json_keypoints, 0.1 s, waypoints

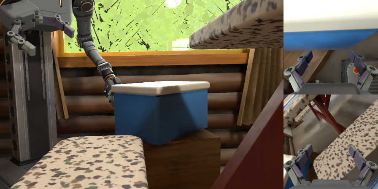R 613 -230 768, 73 35 -59, 10 -90 -42, 106. L 266 301 530, 61 2 -79, -2 -100 -3, 106. Camera 1153 -510 696, -68 73 -10, 73 68 -2
{"right": {"points": [525.6, -272.5, 838.1, 606.7, -173.2, 794.2, 619.1, -286.8, 741.1]}, "left": {"points": [192.7, 298.8, 624.2, 265.3, 237.7, 527.4, 267.6, 363.6, 531.7]}}

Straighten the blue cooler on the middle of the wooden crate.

{"right": {"points": [525.4, -271.8, 838.1, 606.6, -172.5, 794.2, 619.1, -286.1, 741.1]}, "left": {"points": [215.1, 296.5, 625.1, 286.4, 237.0, 526.4, 288.8, 362.8, 532.7]}}
